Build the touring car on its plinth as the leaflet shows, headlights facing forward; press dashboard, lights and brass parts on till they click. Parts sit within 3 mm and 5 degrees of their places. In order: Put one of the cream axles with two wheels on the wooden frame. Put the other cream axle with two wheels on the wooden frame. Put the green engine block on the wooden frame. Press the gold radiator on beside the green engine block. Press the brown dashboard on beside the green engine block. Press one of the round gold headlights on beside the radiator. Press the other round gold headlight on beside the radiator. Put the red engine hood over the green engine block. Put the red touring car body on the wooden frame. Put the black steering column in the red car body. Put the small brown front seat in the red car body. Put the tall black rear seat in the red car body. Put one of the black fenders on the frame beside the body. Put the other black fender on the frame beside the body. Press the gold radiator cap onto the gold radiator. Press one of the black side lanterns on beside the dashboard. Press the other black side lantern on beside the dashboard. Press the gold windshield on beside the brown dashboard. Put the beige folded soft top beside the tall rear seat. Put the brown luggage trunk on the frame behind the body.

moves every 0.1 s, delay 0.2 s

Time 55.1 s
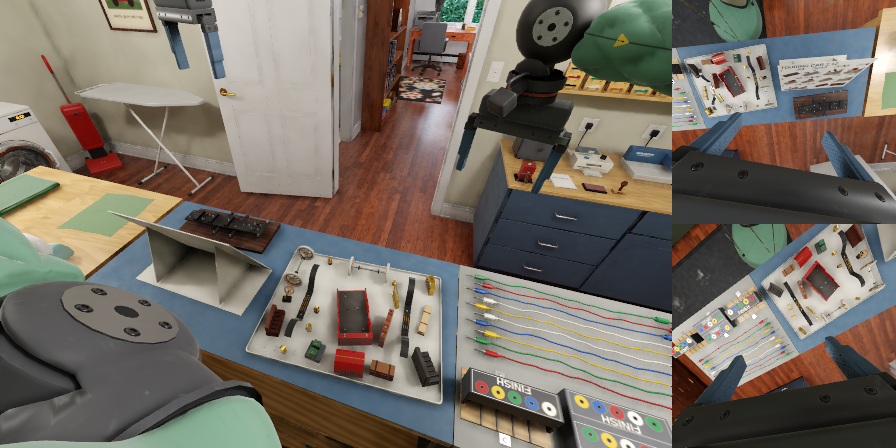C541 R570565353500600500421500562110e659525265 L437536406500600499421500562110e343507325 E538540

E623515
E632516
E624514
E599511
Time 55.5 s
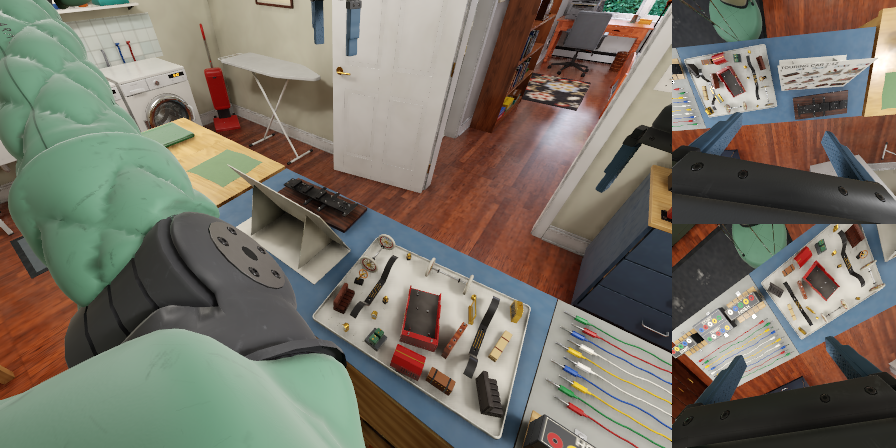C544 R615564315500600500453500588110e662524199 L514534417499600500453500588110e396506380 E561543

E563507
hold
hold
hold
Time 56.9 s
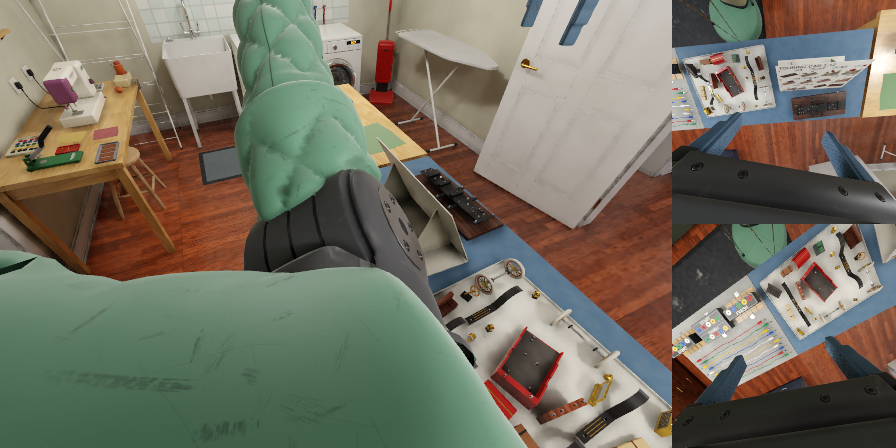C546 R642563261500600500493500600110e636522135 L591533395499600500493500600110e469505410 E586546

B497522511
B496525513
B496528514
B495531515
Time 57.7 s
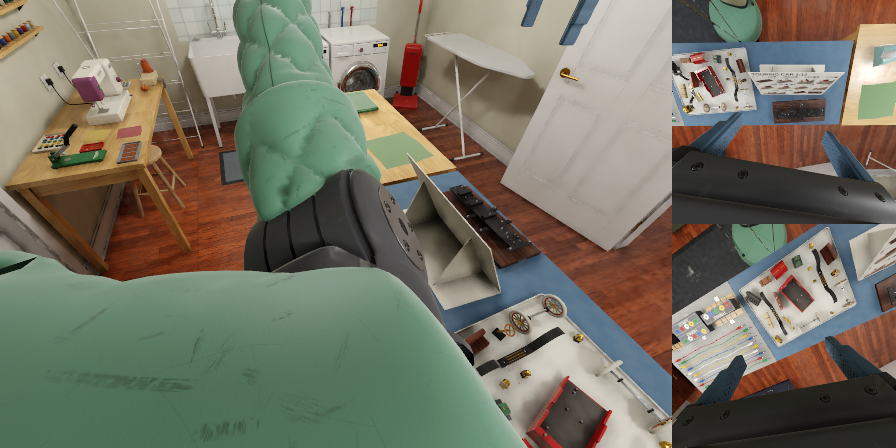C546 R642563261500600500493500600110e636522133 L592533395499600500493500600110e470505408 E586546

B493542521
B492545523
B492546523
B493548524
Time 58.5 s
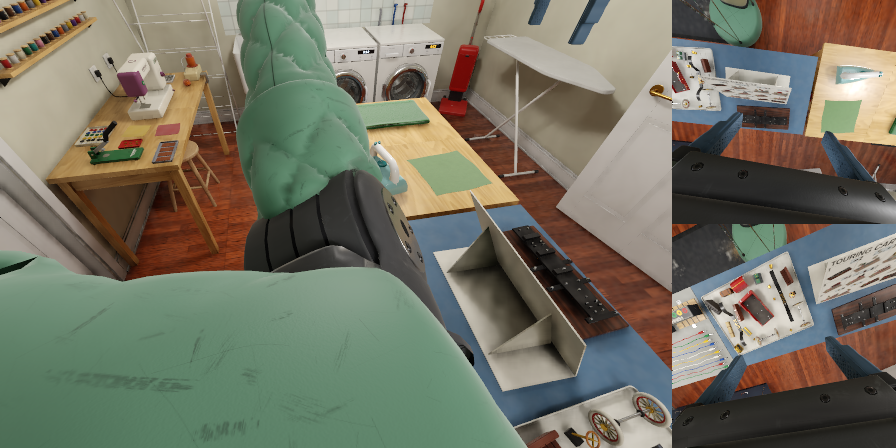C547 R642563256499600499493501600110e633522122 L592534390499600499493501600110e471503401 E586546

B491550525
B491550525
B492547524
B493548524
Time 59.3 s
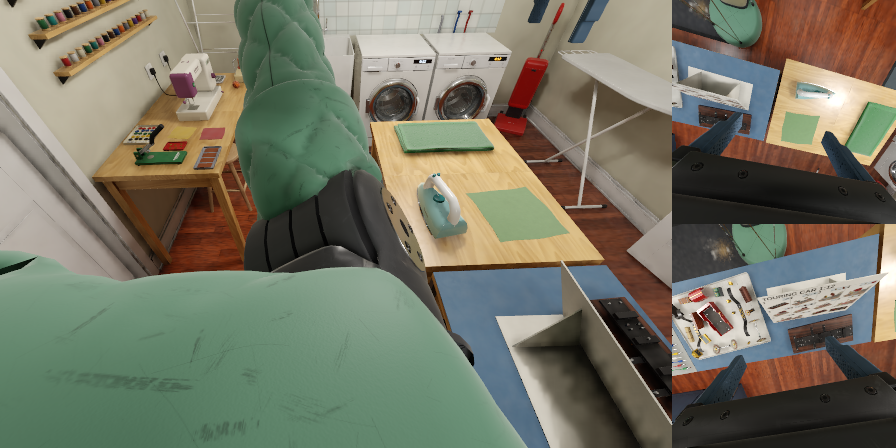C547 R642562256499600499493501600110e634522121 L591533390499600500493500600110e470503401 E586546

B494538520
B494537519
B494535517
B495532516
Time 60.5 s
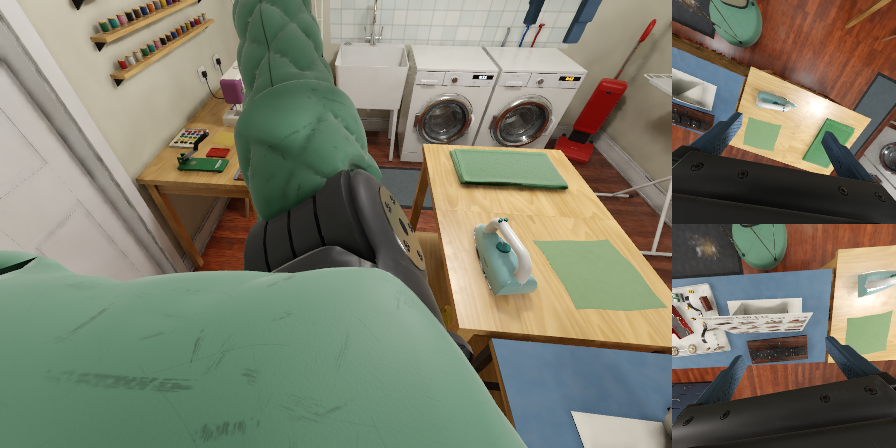C546 R641562259500600500493500600110e635521131 L591533393499600500493500600110e468503407 E586546

hold
hold
hold
hold
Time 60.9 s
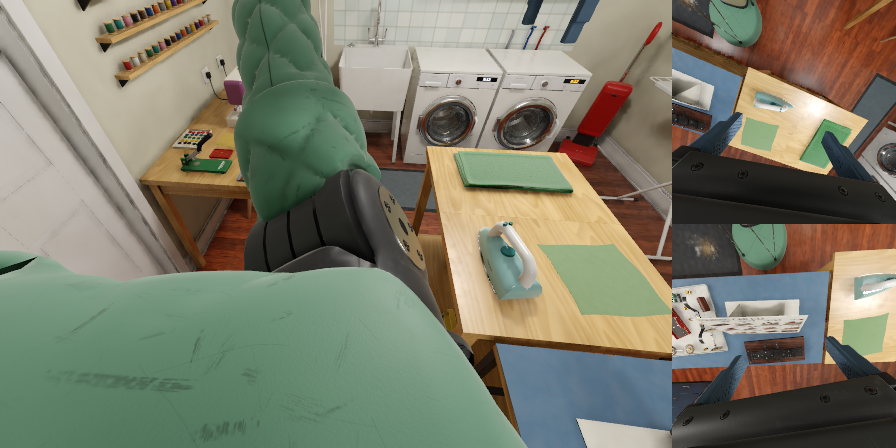C546 R641562260500600500493500600110e636521134 L591533394499600500493500600110e468504409 E586546

hold
hold
hold
hold
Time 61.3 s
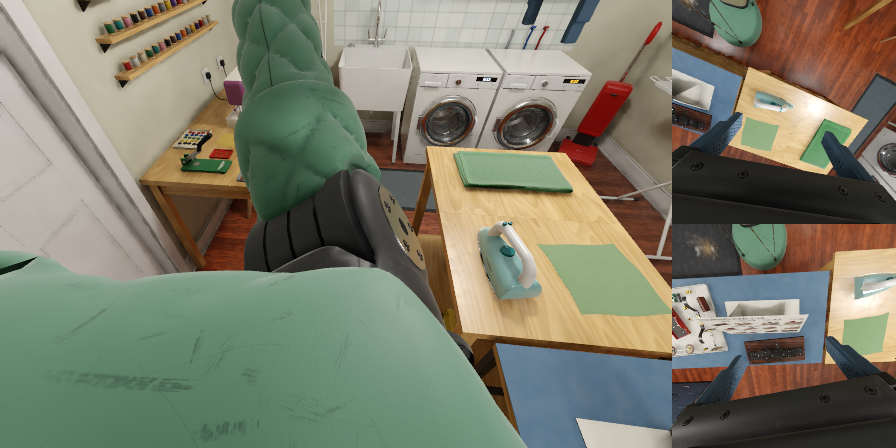C546 R641562260500600500493500600110e635521134 L591533394499600500493500600110e467504409 E586546

hold
hold
hold
E494500
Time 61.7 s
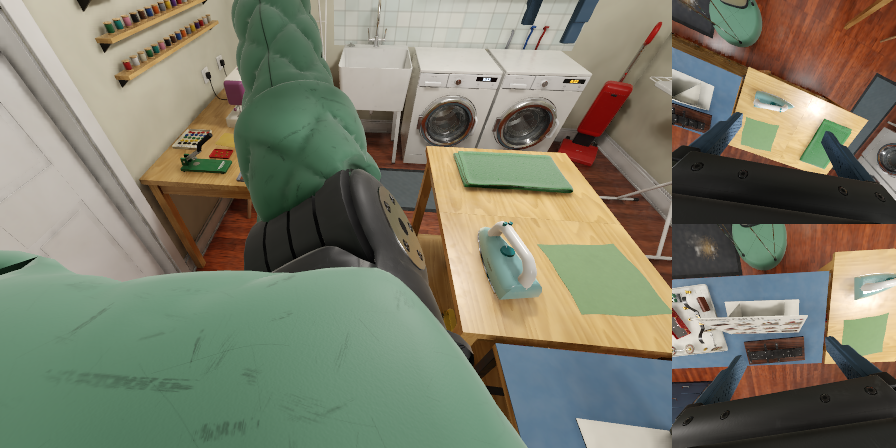C546 R641562260500600500493500600110e635521134 L591533394499600500493500600110e468504409 E586546

L498498498 E478499
E453498
E425497
E397496
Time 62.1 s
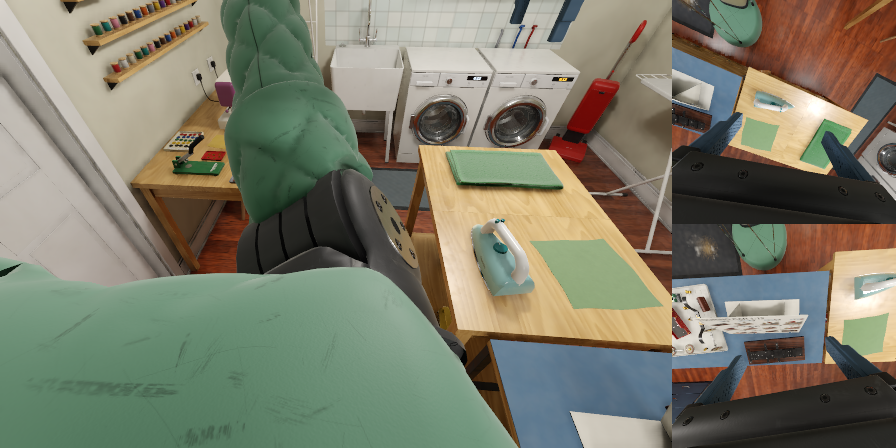C546 R640562266500600500489500599110e639521140 L583533398499600500489500599110e459504407 E583546

E373496
E352495
E337494
E326493
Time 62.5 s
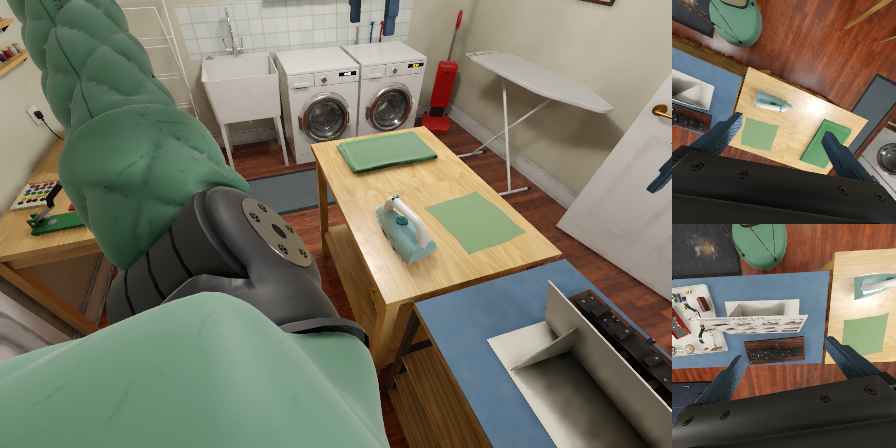C545 R610562321500600500448500585110e663522207 L503533417500600500448500585110e387504373 E558545

E323493
E326493
E334494
E348495
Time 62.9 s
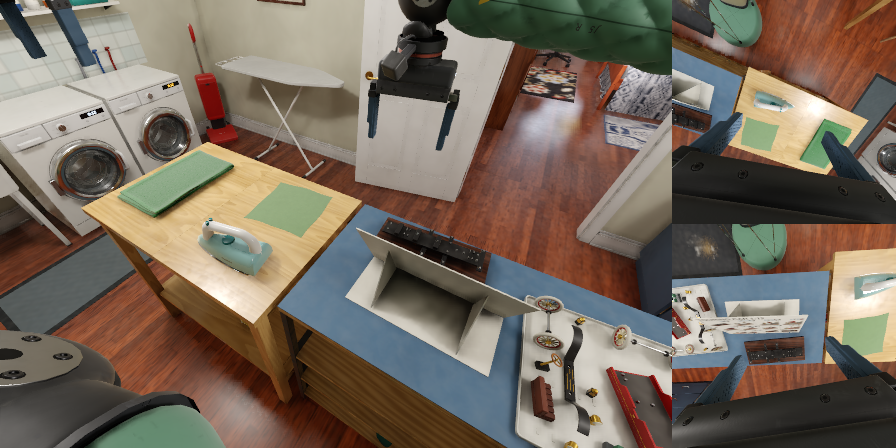C544 R518563370500600500404500529110e634522320 L375534370500600499404500528110e318505259 E516543

E366495
E390496
E418497
E449498
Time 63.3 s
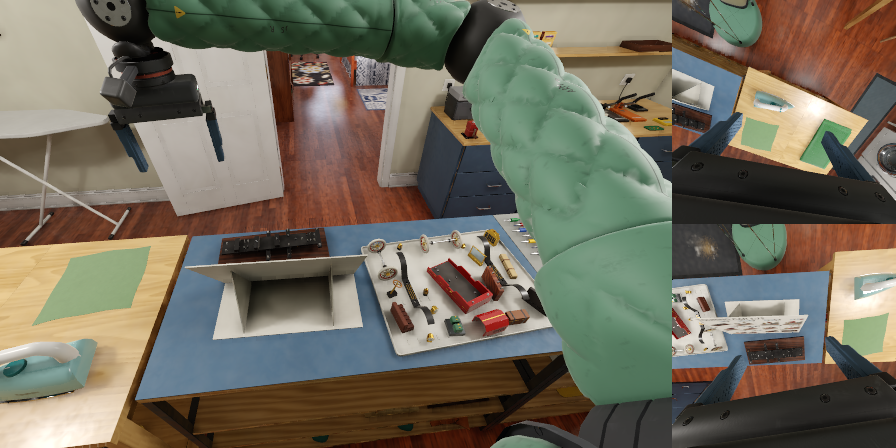C542 R429564352500600500406500466110e551523381 L314535266500600499406500466110e334505144 E480542

hold
hold
hold
hold
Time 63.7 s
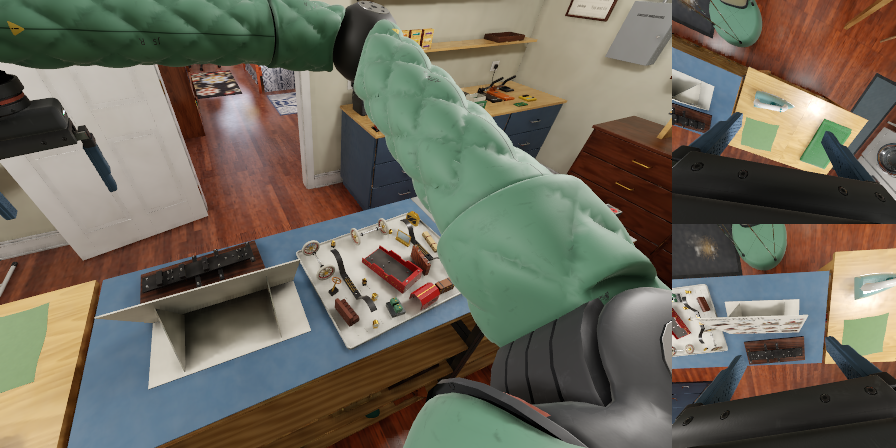C542 R402564333500600500416500445110e515523389 L310535223500600500416500445110e357506108 E467541

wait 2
R509501506
R518506515
R528520525500501500500
R535533532500502500460
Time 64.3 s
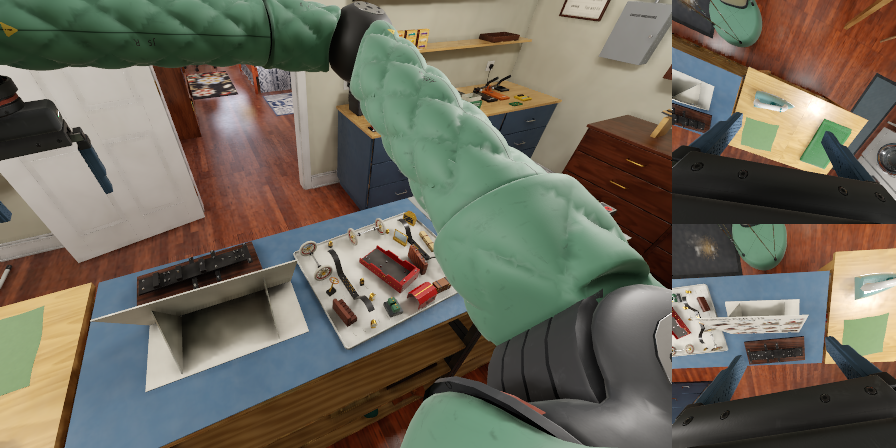C542 R402564333500600500417500445110e515523389 L310535222500600500417500445110e358506107 E466541

R539543535500502500460
R539546535500501500460e541527510
R538548534500501500460
R536546533500501500460
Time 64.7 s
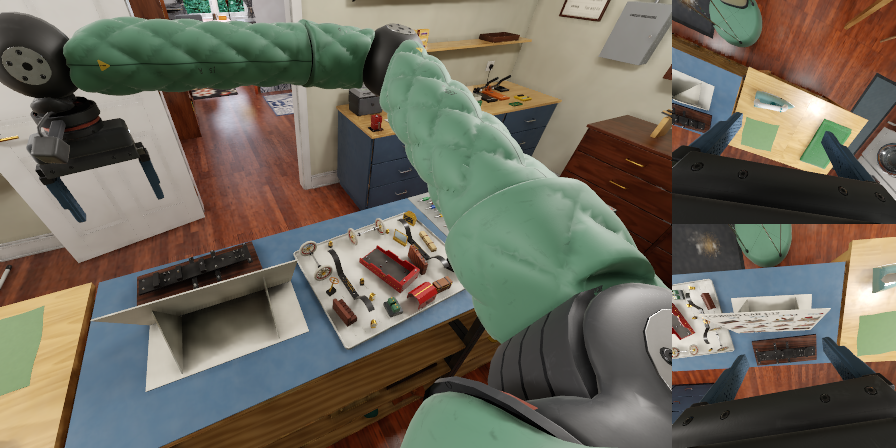C542 R415577345500600500416500447091e532533395 L310535222500600500417500445110e357506107 E466541

R537548534500501500460
R538547535500501500460
R538546535501502500500e542524500
R539548535501502500462e540521498
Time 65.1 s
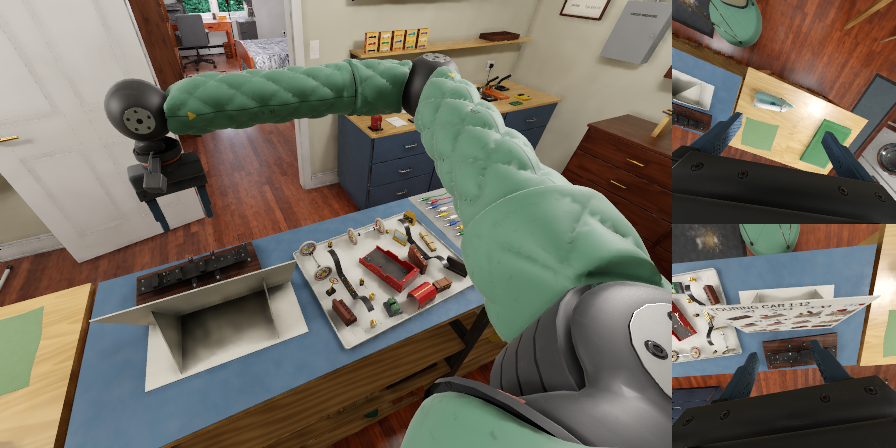C542 R430598360500600500415500448070e551544397 L309535222500600500417500445110e357506107 E466541

R539548535
R539549535500501500500
R537545535
R537547534500501500500
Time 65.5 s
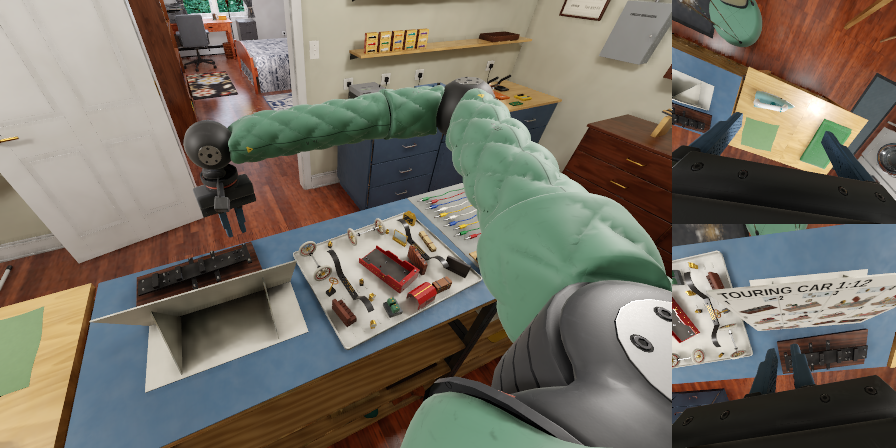C542 R446619374500600500414500449020e570554396 L309535222500600500417500445110e357506107 E466541

R537547534500502500500
R538548535e526514492
R538547535e523513492
R536546534501501501500
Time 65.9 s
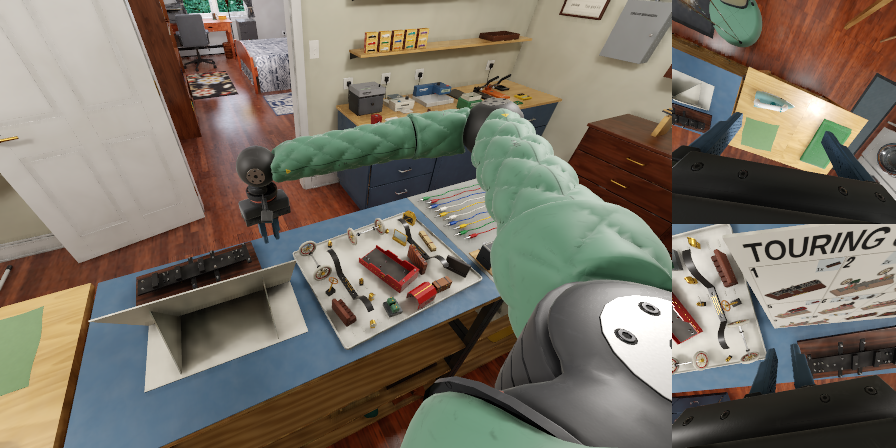C542 R461639389500600499413500451020e586563392 L309535222500600500417500445110e357506107 E466541

R534549531501502500500
R532550529
R526546524500501500500
R521541519
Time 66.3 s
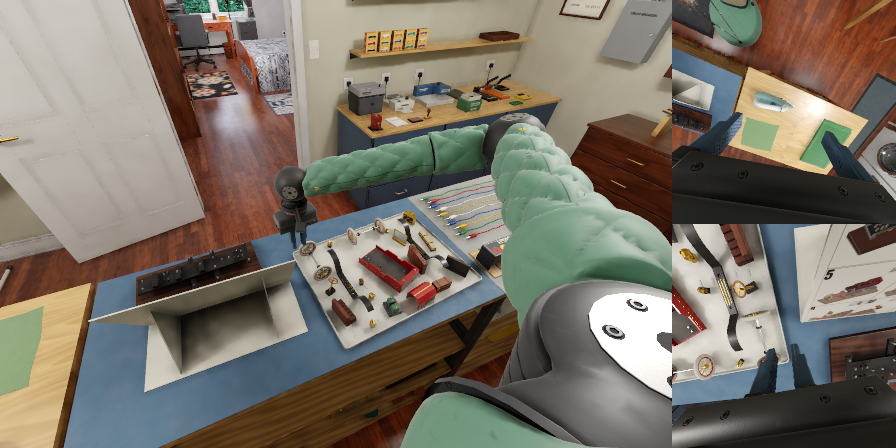C542 R476660403500600500412500453020e596569388 L309534222500600500417500445110e356506107 E466541

R513530511
R507522505e494507501
R502510501
hold
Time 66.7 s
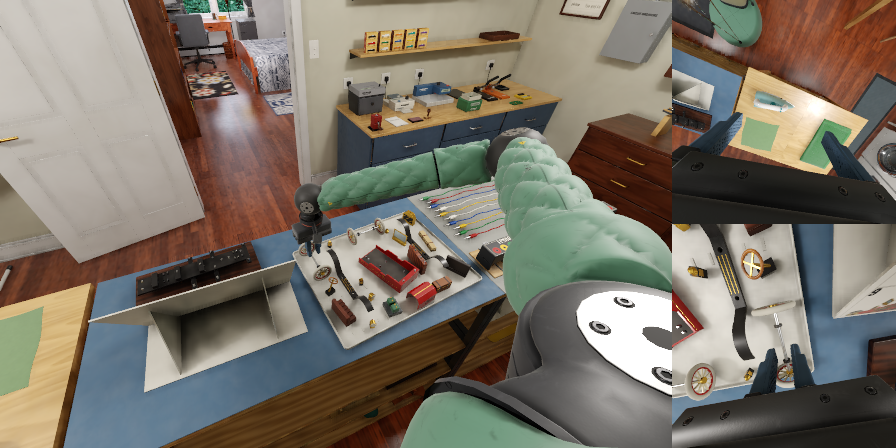C542 R484677411500600499411500454020e599575386 L308535222500600500417500445110e356506107 E466541

R502499500
hold
hold
hold
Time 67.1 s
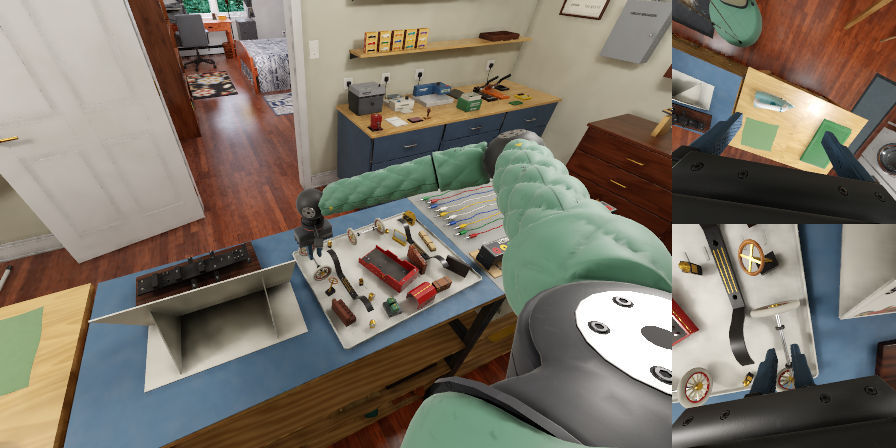C542 R485681412500600500411500453020e598575386 L309535222500600500417500445110e356506107 E466541

R501498499
hold
R502498499
hold
hold
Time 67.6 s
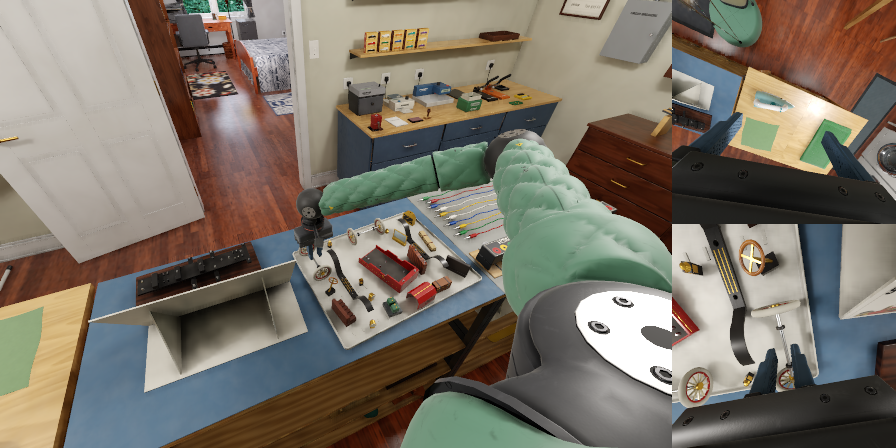C542 R485680412500600500411500454020e598575386 L309535222500600500417500445110e356506107 E466541

hold
R499503502500501501500
R498507503
R499510502
R501511500501500500500
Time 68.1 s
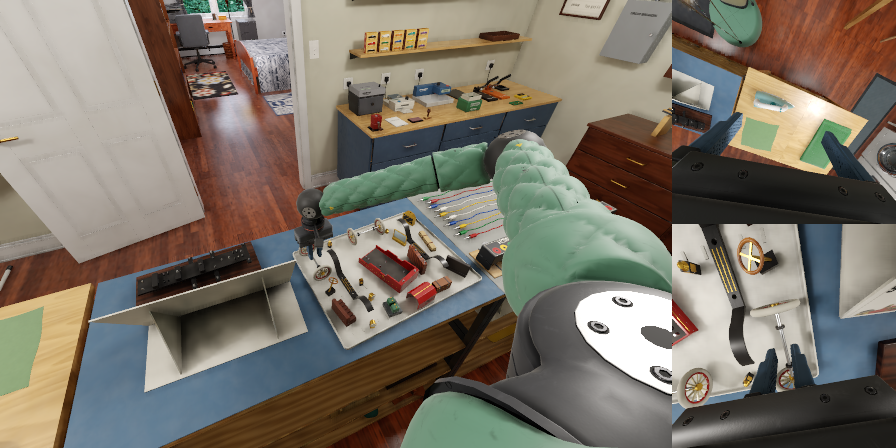C542 R484681412500600500411500454020e598576386 L309535222500600500417500445110e356506107 E466541

R501511499
R502508499
R502504500
hold
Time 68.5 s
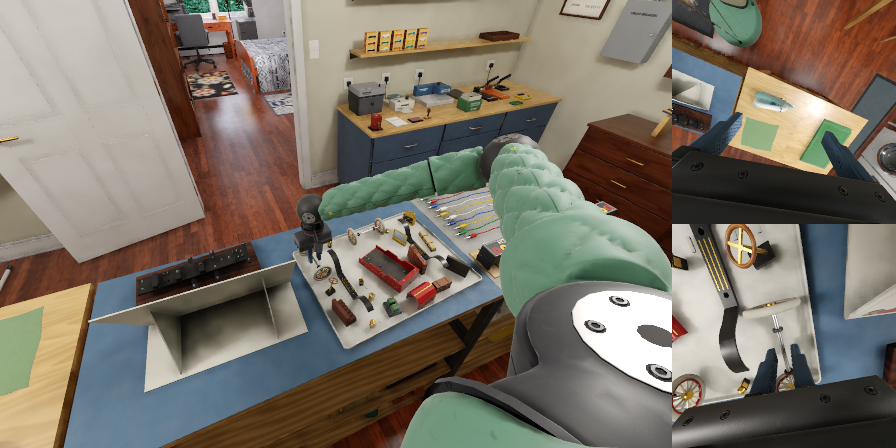C542 R484686412500600500411500454020e597578386 L309535222500600500417500445110e356506107 E466541

hold
R501499500500500500480
hold
hold
hold
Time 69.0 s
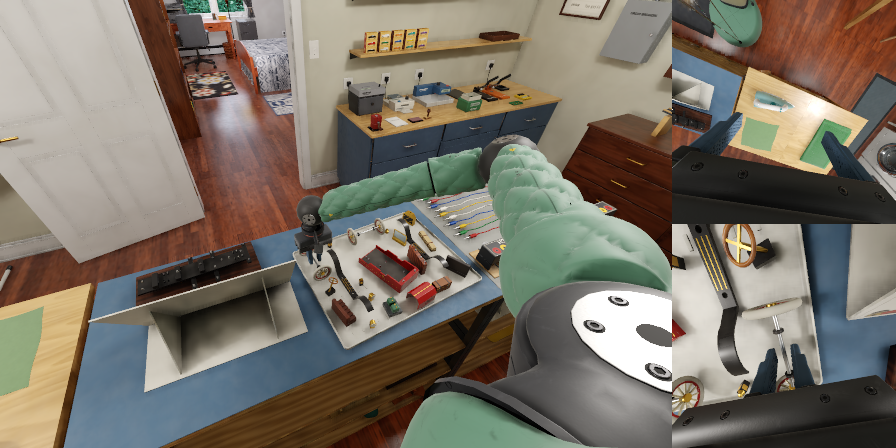C542 R484687413500600500411500454016e596578386 L309535222500600500417500445110e356506107 E466541

hold
hold
R497489500
R489479500
R472473502
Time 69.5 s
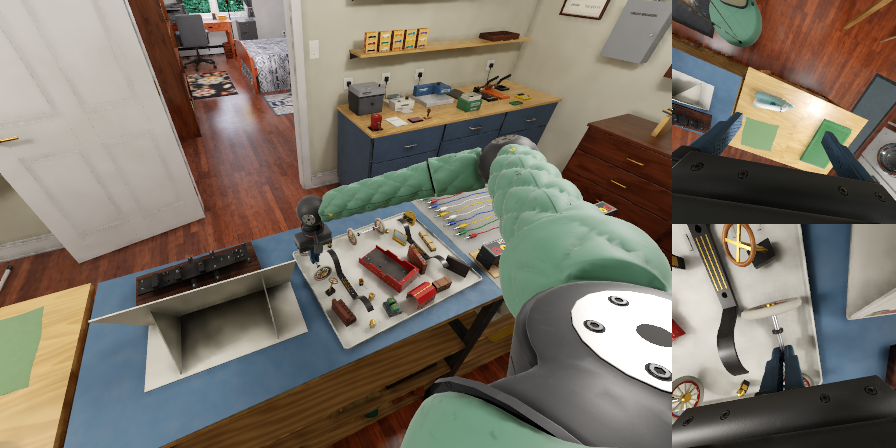C542 R484687413500600500411500454004e596578386 L309535222500600500417500445110e356506107 E466541

R456475502
R443477502e447499515
R439481502e442499514
R436482501
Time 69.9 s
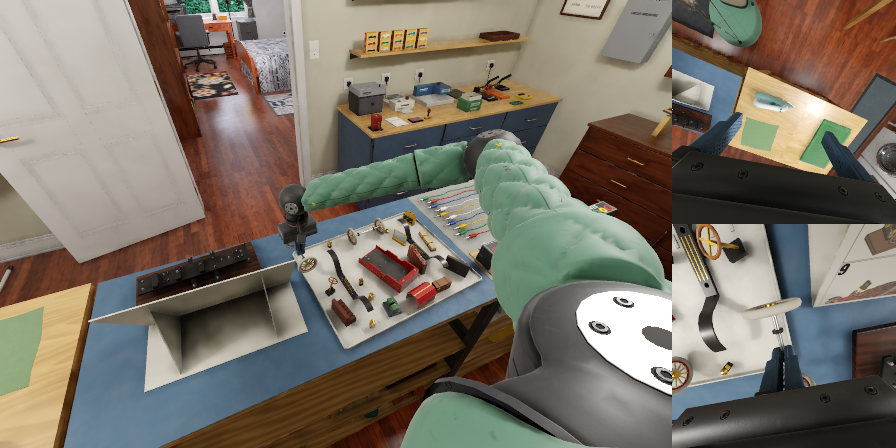C542 R470677414500600500411500454004e588577389 L308535222500600500417500445110e356506107 E466541

R437483499500501501500
R437483496
R439486493
R438492490
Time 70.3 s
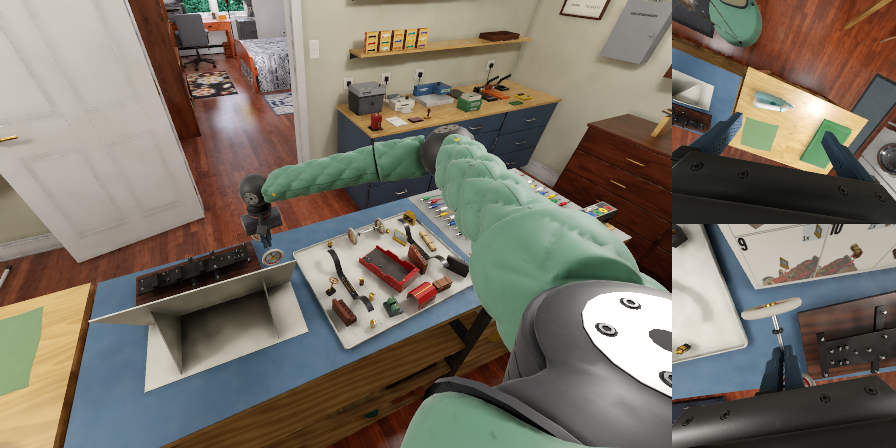C542 R443670414500600500411500455004e566576394 L309535222501600499417500445110e357506107 E466541

R436497487
R436502483
R437502481501501500500e430506489
R440502478
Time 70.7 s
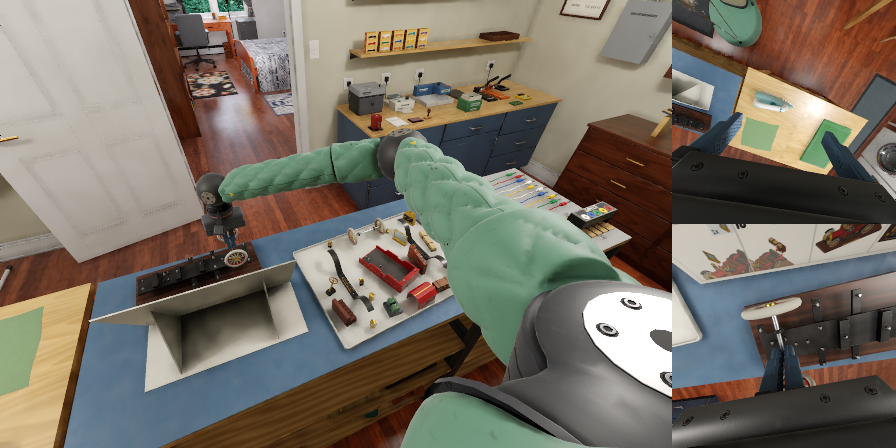C542 R416668410500600500411500455004e541578394 L309535222500600499417500445110e357506107 E466541

R440501476
R443504474
R447506475
R457512479
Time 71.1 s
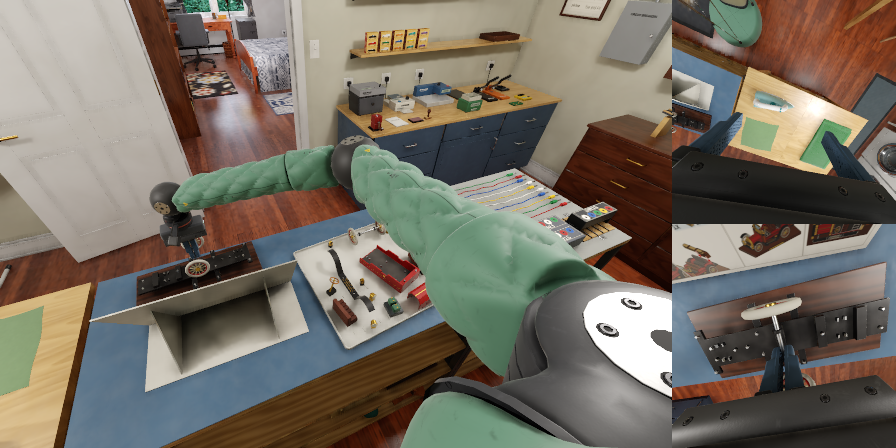C542 R390669401500600500410500456004e516580389 L310535222501600499417500445110e358506106 E466541

R466517482
R481518489
R491515494
R498509499
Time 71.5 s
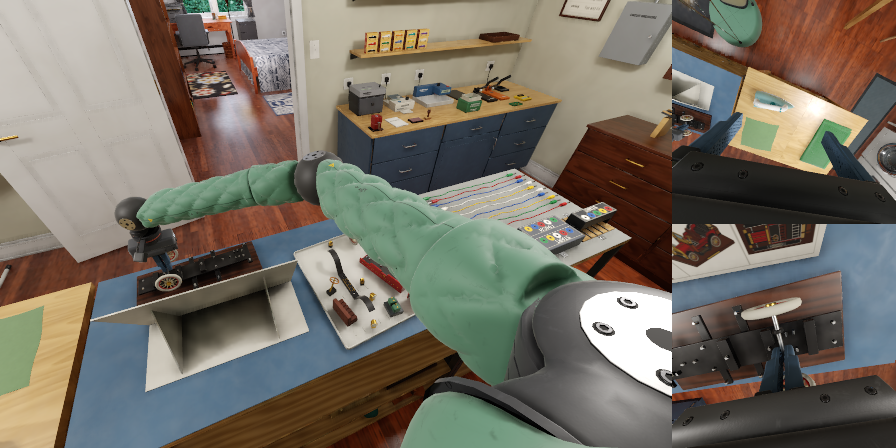C542 R373675393500600500410500456004e497585381 L310535222500600499417500445110e358505107 E466541

hold
hold
hold
hold
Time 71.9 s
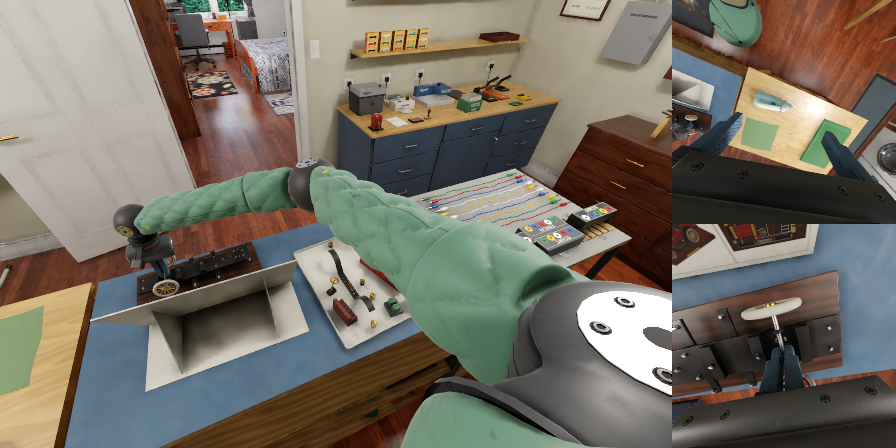C542 R371679392500600501410500456004e493587379 L310534222500600499417500445110e358505107 E466541

hold
R502499499
R502500499
R502501499
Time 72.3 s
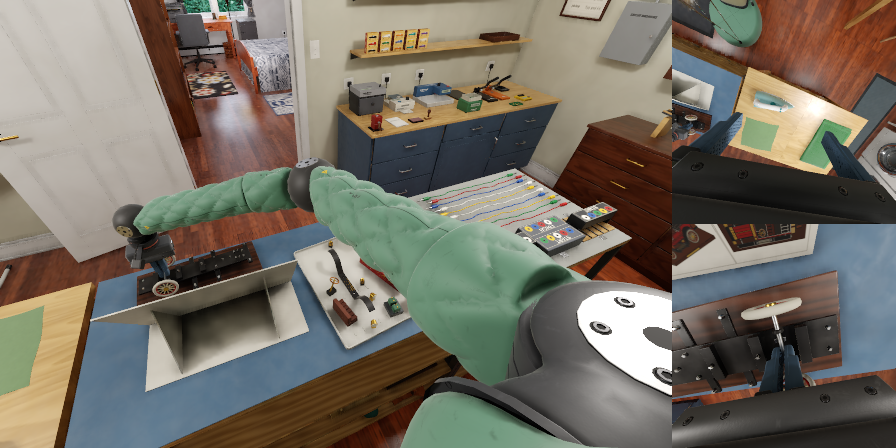C542 R371679392500600501410500456004e493587379 L310535222500600500417500445110e358506107 E466541

R502502499
R502503499
R502503500
R501503500
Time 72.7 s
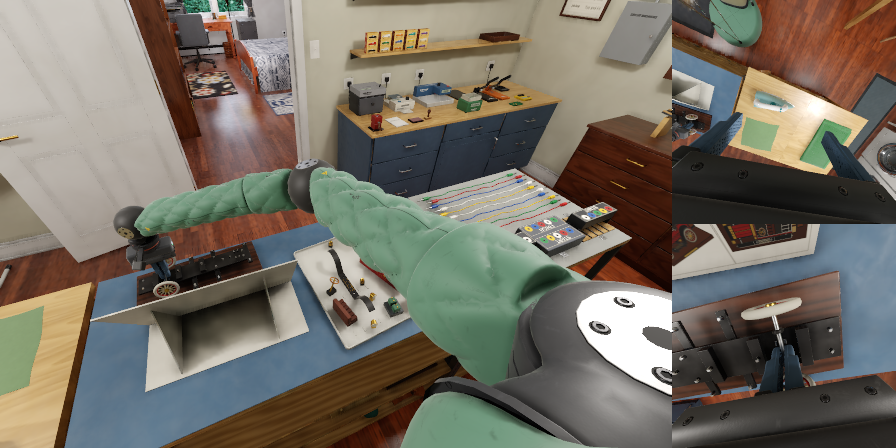C542 R371681392500600501410500456004e493588379 L310535222500600500417500445110e358505107 E466541

R501503500
R502502499
R502501499
hold
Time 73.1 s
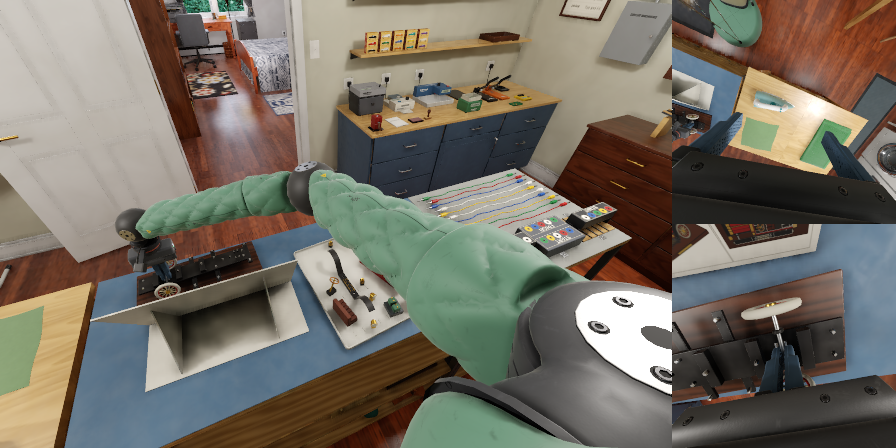C542 R371683392500600501410500456004e492589378 L310535222500600500417500445110e358505107 E466541

hold
R501499500500500500510
R501499500500500500508
hold
hold
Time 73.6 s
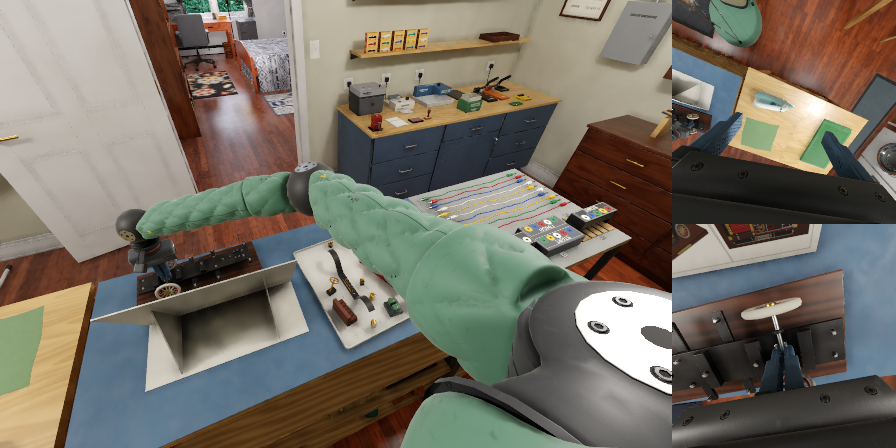C542 R371683392500600500410500456012e492589378 L310535222500600500417500445110e358506107 E466541

hold
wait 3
R502488500
R504477500500501501500
R513471504500504501500
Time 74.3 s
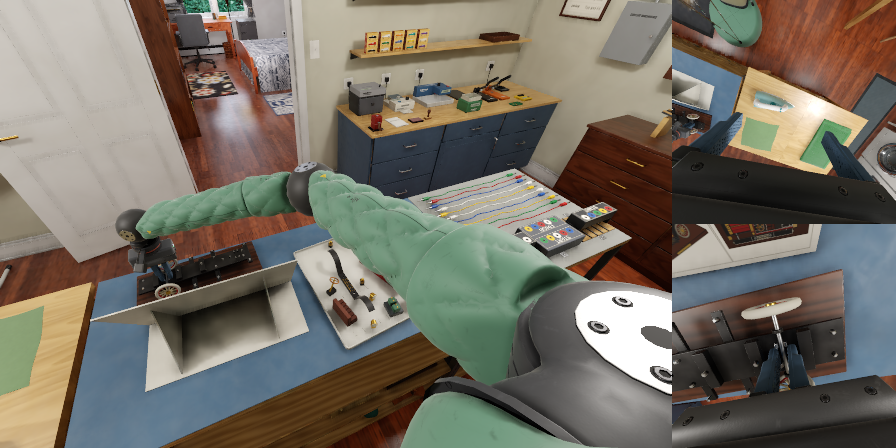C542 R371683392500600500410500456012e492589378 L310535222500600500417500445110e358506107 E466541

R527476508500507500500
R545483516500512500500
R557491520500515500508
R565496523499517500500
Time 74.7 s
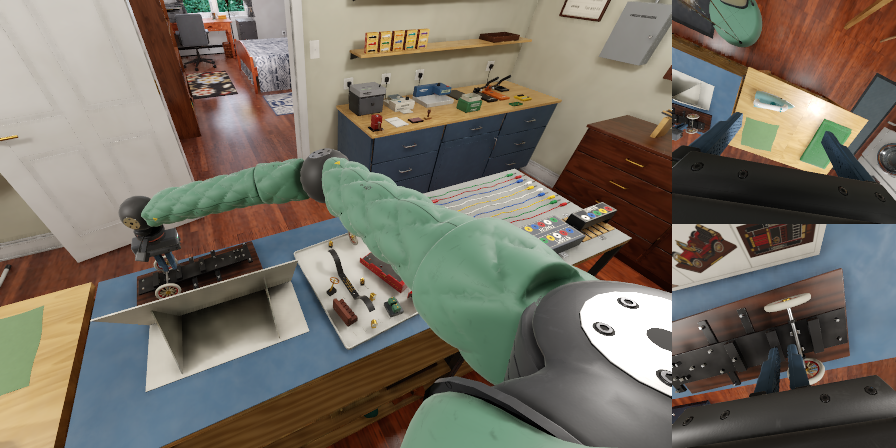C542 R378673394499600501407500462012e500584383 L310535222501600500417500445110e359505107 E466541

R566498523499518500500
R565498523500518500500
R566498523500518500500
R565498522499518500500
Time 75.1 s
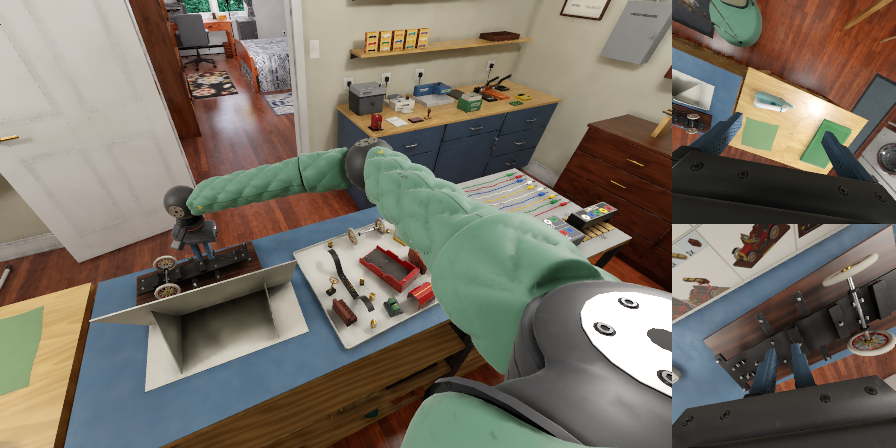C542 R404672403499600501401499487020e523582391 L310534222500600500417500445110e358506106 E466541

R566499523499518500500
R565498522500517500500
R566499523500518499500e550495499
R566499523499518499500e549494497
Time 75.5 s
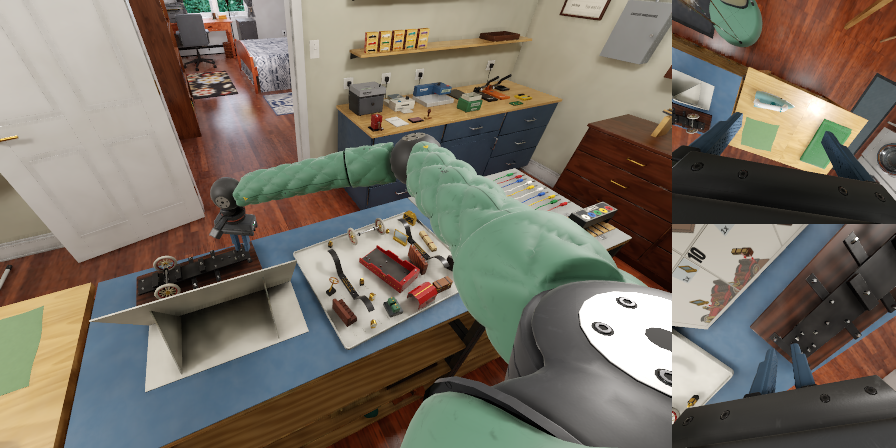C542 R431671413499600501401499513020e549581394 L309535222500600500417500445110e357506106 E466541

R565499523499518500500e547496495
R566499522500518500500e548496493
R565498522500518500500
R565498522500517500500
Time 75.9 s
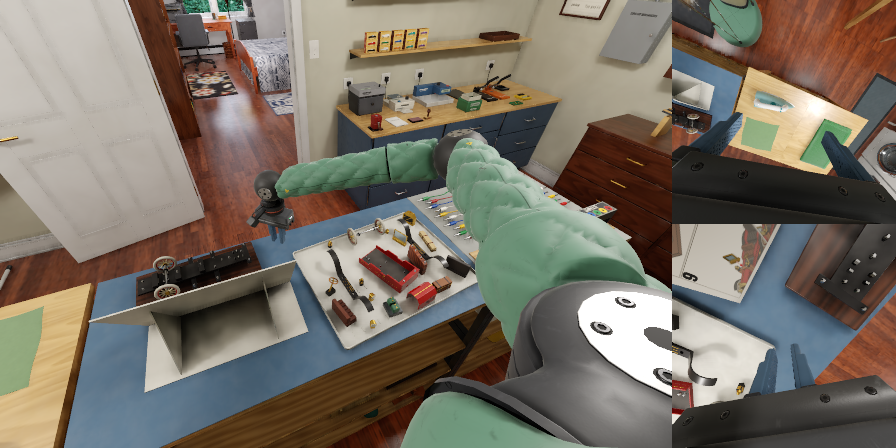C542 R458671422499600500408499538020e573578392 L309535222500600500417500445110e357506106 E466541

R565499523500517500500
R564499522500518500500
R565499523500518500500e537492487
R565499523500518500500
